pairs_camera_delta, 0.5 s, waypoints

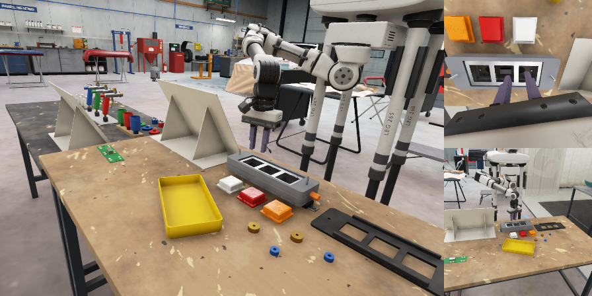R 112 -4 818, -7 93 35, -83 -25 50, 28. Base. Camera 407, 6 -93 -36

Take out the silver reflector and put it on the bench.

position x=+16 y=+53 z=+33 rotation rx=-0.9 ry=+13.1 rz=+4.9 | base forward=+0 left=+0 turn_left=+0.0
